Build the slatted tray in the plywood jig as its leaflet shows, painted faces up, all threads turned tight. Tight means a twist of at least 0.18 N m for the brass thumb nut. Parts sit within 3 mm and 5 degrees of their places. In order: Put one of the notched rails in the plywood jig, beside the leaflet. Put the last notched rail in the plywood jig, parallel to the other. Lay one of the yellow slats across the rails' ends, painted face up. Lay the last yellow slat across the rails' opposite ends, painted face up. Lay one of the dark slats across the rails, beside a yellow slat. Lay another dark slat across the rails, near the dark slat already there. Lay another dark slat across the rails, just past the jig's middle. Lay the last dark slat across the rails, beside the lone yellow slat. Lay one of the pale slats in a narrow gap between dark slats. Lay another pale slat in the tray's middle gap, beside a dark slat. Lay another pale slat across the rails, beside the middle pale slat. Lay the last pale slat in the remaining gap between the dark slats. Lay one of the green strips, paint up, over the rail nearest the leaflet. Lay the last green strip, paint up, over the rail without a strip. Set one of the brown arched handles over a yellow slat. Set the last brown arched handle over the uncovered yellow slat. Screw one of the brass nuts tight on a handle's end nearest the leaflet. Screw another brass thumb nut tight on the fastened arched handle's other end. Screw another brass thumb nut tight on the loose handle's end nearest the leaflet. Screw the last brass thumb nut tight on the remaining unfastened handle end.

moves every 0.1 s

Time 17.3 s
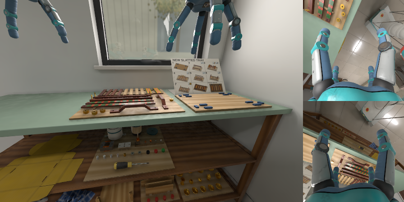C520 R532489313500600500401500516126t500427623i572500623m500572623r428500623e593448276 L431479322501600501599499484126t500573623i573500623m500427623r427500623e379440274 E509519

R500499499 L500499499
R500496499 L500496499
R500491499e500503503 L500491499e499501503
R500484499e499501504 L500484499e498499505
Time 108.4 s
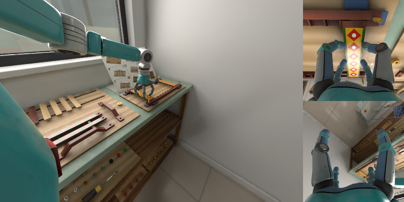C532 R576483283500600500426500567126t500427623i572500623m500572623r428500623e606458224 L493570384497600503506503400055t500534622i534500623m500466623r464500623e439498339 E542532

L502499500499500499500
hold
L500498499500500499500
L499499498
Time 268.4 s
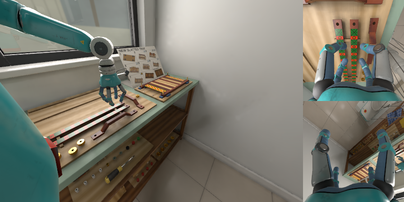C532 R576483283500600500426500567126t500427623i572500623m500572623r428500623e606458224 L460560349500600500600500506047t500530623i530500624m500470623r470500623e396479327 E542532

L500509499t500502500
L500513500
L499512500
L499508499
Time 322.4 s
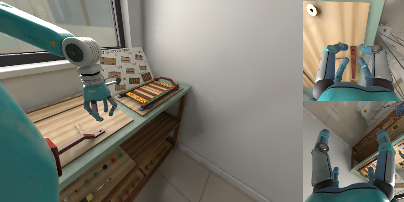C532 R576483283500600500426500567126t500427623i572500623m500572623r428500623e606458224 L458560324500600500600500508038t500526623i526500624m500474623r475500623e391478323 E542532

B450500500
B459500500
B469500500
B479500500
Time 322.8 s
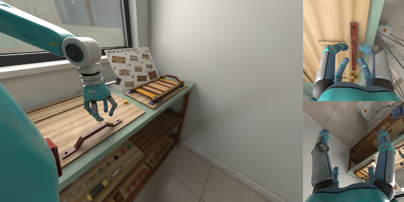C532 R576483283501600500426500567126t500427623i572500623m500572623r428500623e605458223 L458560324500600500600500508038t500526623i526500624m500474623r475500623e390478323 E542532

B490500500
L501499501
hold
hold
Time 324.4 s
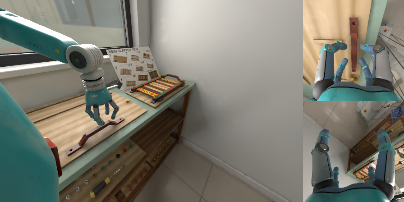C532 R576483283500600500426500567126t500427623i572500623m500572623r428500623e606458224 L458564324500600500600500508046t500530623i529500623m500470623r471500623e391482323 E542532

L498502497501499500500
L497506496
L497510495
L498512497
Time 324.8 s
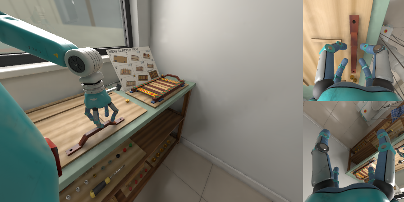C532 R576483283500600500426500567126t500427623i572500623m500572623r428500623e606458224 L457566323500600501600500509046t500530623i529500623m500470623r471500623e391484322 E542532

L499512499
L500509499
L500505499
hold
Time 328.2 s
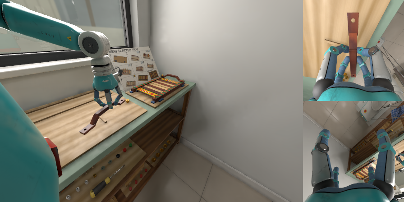C532 R576483283500600500426500567126t500427623i572500623m500572623r428500623e606458224 L463556338500600500590500544022t500517622i519500622m500481622r483500622e394481326 E542532

L523496566500457500500
L523499566501457500500
L522500565501458501500
L522500564501459501500
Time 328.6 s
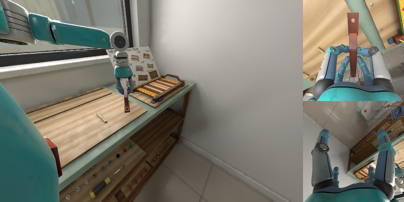C532 R576483283500600500426500567126t500427623i572500623m500572623r428500623e606458224 L473555367500600499547500588022t500517622i519500622m500481622r483500622e409492333 E542532

L520500559501462501500
L516500549501468501500
L511500536502476501500
L507501522502485500500
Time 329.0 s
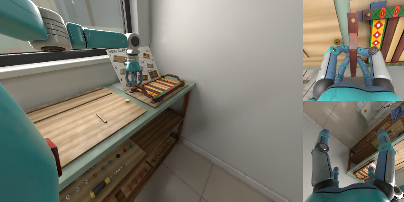C532 R576483283500600500426500567126t500427623i572500623m500572623r428500623e606458224 L480555388500600499501501600022t500517622i519500622m500481622r483500622e428496338 E542532

L503501511501493500500
L500500504i471499482m499530480r527499482
L500499501501500500500
hold
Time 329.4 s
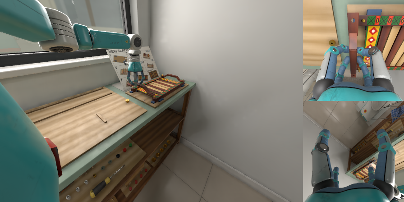C532 R576483283500600500426500567126t500427623i572500623m500572623r428500623e606458224 L481556391500600500494500600022t500517622i519500622m500481622r483500622e431496339 E542532

hold
L505500504
L510501510
L511502510
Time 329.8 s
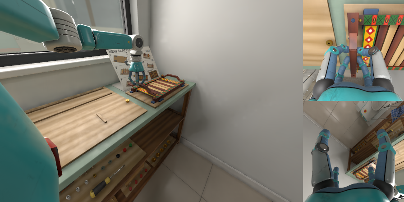C532 R576483283500600500426500567126t500427623i572500623m500572623r428500623e606458224 L484556393500600500494500600022t500517622i519500622m500481622r483500622e436496339 E542532

L508503507
L503502503i471499482m499530480r527499483
Li471499482m499531480r527499483
Li471499482m499531480r527499483
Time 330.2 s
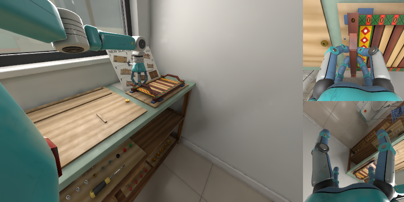C532 R576483283500600500426500567126t500427623i572500623m500572623r428500623e606458224 L486558395500600500494500600022t500517622i519500622m500481622r483500622e440496339 E542532

L500499500i471499482m499531479r527499482
Li471499482m499531479r527499482
Li471499482m499531479r527499483
Li471499482m499531479r527499483
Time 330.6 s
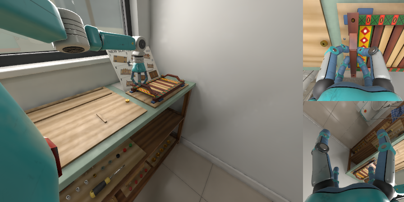C532 R576483283500600500426500567126t500427623i572500623m500572623r428500623e606458224 L486558396500600500494500600022t500517622i519500622m500481622r483500622e440496339 E542532

L499500499i471499482m499531479r527499483
L499502499i471499482m498531479r527499483
L499503499i471499482m498531479r527499483
L500503499i471499482m498531479r527499483
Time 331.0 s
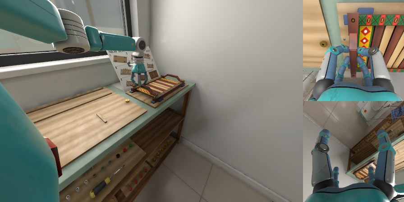C532 R576483283500600500426500567126t500427623i572500623m500572623r428500623e606458224 L486559395500600500494500600022t500517622i519500622m500481622r483500622e440497339 E542532

L500504499i471499482m498531479r527499483
L499504499i471499482m498531479r527499483
L499504499i471499482m498531479r527499483
L499503499i471499482m498531479r527499483
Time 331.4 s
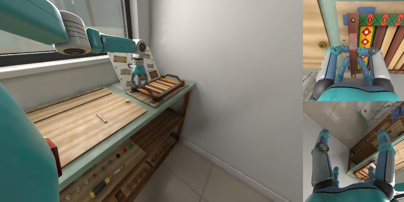C532 R576483283500600500426500567126t500427623i572500623m500572623r428500623e606458224 L486561395500600500494500600022t500517622i519500622m500481622r483500622e441498339 E542532

L499503499i471499482m498531479r527499483
L499503500i471499482m498531479r527499483
L500502500i471499482m498531479r527499483
L500501499i471499482m498531479r527499483
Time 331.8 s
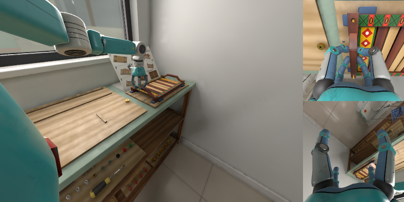C532 R576483283500600500426500567126t500427623i572500623m500572623r428500623e606458224 L486563395500600500494500600022t500517622i519500622m500481622r483500622e442499339 E542532

Li471499482m498531479r527499483
Li471499482m498531479r527499483
Li472499482m498531479r527498483
Li472498482m498531479r527498483
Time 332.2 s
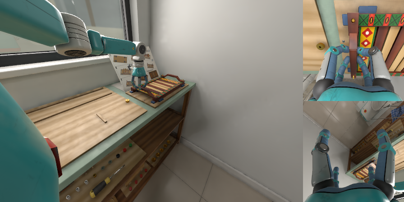C532 R576483283500600500426500567126t500427623i572500623m500572623r428500623e606458224 L486564395500600500494500600022t500517622i519500622m500481622r482500622e442499339 E542532

Lt500484492i478499488m498525486r521499489
Lt500495498i492500497m499509496r508500497
Lt500501500i501500500m500499500r499500500
Lt500502500i502500500m500498500r498500500
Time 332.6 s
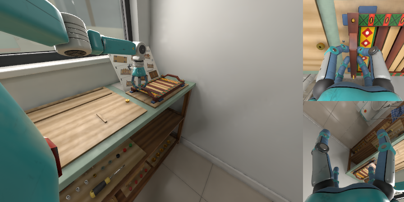C532 R576483283500600500426500567126t500427623i572500623m500572623r428500623e606458224 L486563395500600500494500600024t500518623i520500623m500480623r482500623e442499339 E542532

Lt500503500i503500500m500497500r497500500
Lt500504500i504500500m500496500r496500500
Lt500506500i505500500m500495500r494500500
Lt500506500
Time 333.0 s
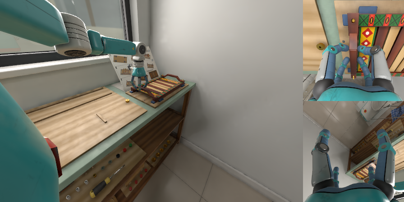C532 R576483283500600500426500567126t500427623i572500623m500572623r428500623e606458224 L486564395500600500494500600033t500523623i524500623m500476623r477500623e442499339 E542532

Lt500503500i502500500
hold
hold
L500496500
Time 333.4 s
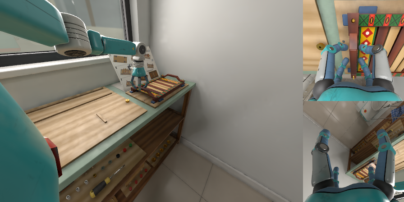C532 R576483283500600500426500567126t500427623i572500623m500572623r428500623e606458224 L486564395500600500494500600039t500526623i526500623m500474623r474500623e442499339 E542532

L500492499
L499488499500498500500
L497485498500495500500
L494486495500486500500
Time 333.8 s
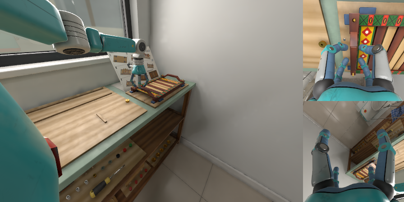C532 R576483283500600500426500567126t500427623i572500623m500572623r428500623e606458224 L486560395500600500491500600039t500526623i526500623m500474623r474500623e440497339 E542532

L491489490500475500500
L488492485501465500500
L485495483501457500500
L483497481500453500500
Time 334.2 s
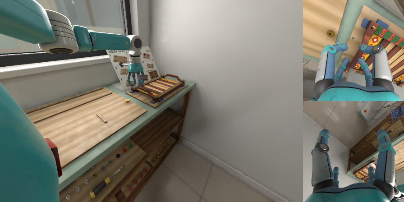C532 R576483283500600500426500567126t500427623i572500623m500572623r428500623e606458224 L481557390500600501446499584039t500526623i526500623m500474623r474500623e430497338 E542532

L483497481500451500500
L483499481500450500500
L483501481500450500500
L484505481500451500500e479509489
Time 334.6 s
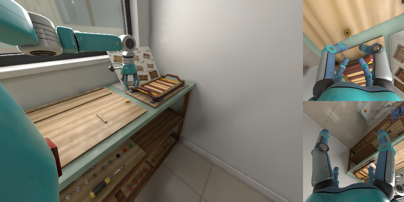C532 R576483283500600500426500567126t500427623i572500623m500572623r428500623e606458224 L474557382500600500404500527039t500526623i526500623m500474623r474500623e418499334 E542532

L485509483500454500500
L487517485500463500500
L490522490500474500500
L495520494499486500500
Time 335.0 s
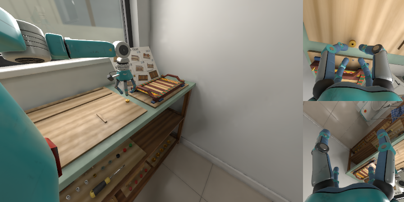C532 R576483283500600500426500567126t500427623i572500623m500572623r428500623e606458224 L469564376500600500404500472039t500526623i526500623m500474623r474500623e412503330 E542532

L498514498
L500507499
hold
L500498499501500500500
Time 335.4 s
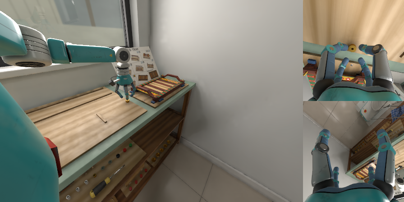C532 R576483283500600500426500567126t500427623i572500623m500572623r428500623e606458224 L468568376500600499405500468039t500526623i526500623m500474623r474500623e413505329 E542532

hold
L499499500
Lt500502500i502500500m500499500r498500500
L500500499
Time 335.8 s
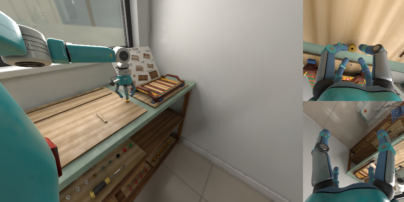C532 R576483283500600500426500567126t500427623i572500623m500572623r428500623e606458224 L468568376500600500405500468039t500526623i527500623m500473623r474500623e413505329 E542532

L501502499
L502507499
L502510499
L501512499
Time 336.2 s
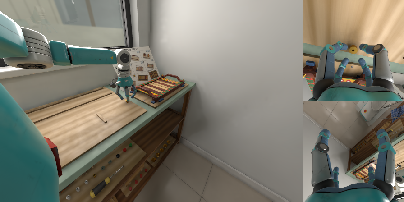C532 R576483283500600500426500567126t500427623i572500623m500572623r428500623e606458224 L469571376500600500405500468042t500528623i528500623m500473623r472500623e414507329 E542532

L500512499
L499509499
L499505500
hold
